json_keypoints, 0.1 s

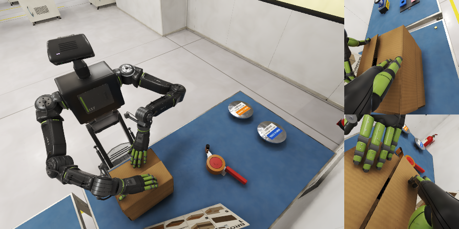R 590 -46 1004, 10 -1 -100, 8 100 0, 96, tips 16 -37 106, 22 131 106, 4 131 108, -12 131 105, -31 125 83. L 418 83 1013, -7 22 -97, -49 84 22, 30, tips 56 -104 74, 27 -144 97, 7 -154 101, -18 -144 98, -39 -119 90. Base. Camera 931 -65 1851, -55 37 -75, 58 81 -3
{"right": {"points": [578.0, -45.0, 1123.3, 585.3, -104.1, 1004.0, 594.2, 11.6, 1003.7], "thumb": [15.9, -36.9, 105.7], "index": [21.6, 131.3, 105.7], "middle": [3.8, 130.6, 107.8], "ring": [-12.3, 131.1, 104.7], "little": [-31.2, 124.9, 83.4]}, "left": {"points": [425.8, 56.5, 1130.3, 405.7, 103.4, 1018.9, 430.1, 61.7, 1008.0], "thumb": [55.8, -104.0, 74.1], "index": [26.5, -143.6, 96.8], "middle": [7.4, -153.7, 101.4], "ring": [-17.9, -144.3, 97.8], "little": [-38.9, -118.6, 90.4]}, "base": [0.0, 0.0, 0.000]}

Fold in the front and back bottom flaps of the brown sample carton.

{"right": {"points": [581.8, -47.0, 1114.4, 587.7, -105.1, 994.6, 597.0, 10.6, 995.2], "thumb": [19.3, -35.9, 106.5], "index": [21.7, 128.7, 107.4], "middle": [3.8, 130.5, 107.9], "ring": [-12.7, 131.5, 104.0], "little": [-31.8, 125.2, 83.3]}, "left": {"points": [428.9, 52.4, 1121.8, 406.0, 100.9, 1013.1, 422.6, 72.6, 1002.4], "thumb": [55.8, -103.7, 74.2], "index": [26.3, -143.3, 97.0], "middle": [2.9, -133.6, 119.0], "ring": [-17.5, -144.7, 97.6], "little": [-40.0, -123.1, 85.0]}, "base": [0.0, -0.1, 0.000]}
